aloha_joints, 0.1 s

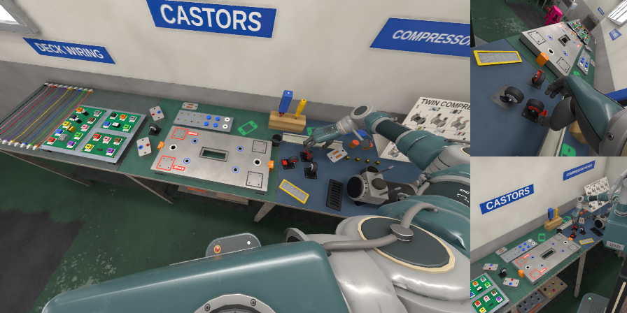R joints 47 71 -70 63 128 -69 -105, 458 -452 93, -1 0 -100, 19 98 -1, 48, tips 15 15 124, 24 78 125, 6 78 125, -10 40 66, -21 39 59. Torso joints 794. Base. Head -10 60. Camera 138 -18 718, 48 -8 -87, -17 -98 0
[0.820, 1.243, -1.229, 1.101, 2.226, -1.210, -1.839, 0.50, 0.015, 0.015, 0.124, 0.024, 0.078, 0.125, 0.006, 0.078, 0.125, -0.010, 0.040, 0.066, -0.021, 0.039, 0.059, 0.794, 0.000, 0.000, 0.000, -0.175, 1.046]

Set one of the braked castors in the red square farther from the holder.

[0.819, 1.236, -1.229, 1.086, 2.221, -1.215, -1.848, 0.50, 0.015, 0.015, 0.124, 0.024, 0.079, 0.125, 0.006, 0.078, 0.125, -0.009, 0.040, 0.066, -0.021, 0.039, 0.059, 0.794, 0.000, 0.000, 0.000, -0.173, 1.045]
